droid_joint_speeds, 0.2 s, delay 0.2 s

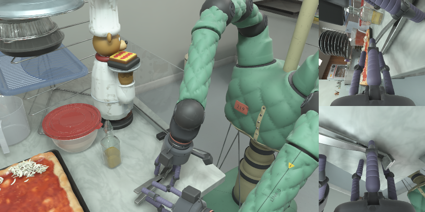R joints -23 67 13 57 -38 54 60, 641 69 18, 13 -16 -98, -23 -96 13, 56. L joints 21 80 0 49 -110 -75 -2, 736 122 58, 33 -94 -10, -66 -15 -74, 36. Torso joints 260. Camera 973 503 639, -47 -68 -56, -83 56 1

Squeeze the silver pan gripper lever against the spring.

[0.00, 0.00, 0.00, 0.00, 0.00, 0.00, 0.00, 0.45, -0.08, 0.05, 0.00, -0.05, 0.05, 0.06, 0.01, 0.64, 0.000]
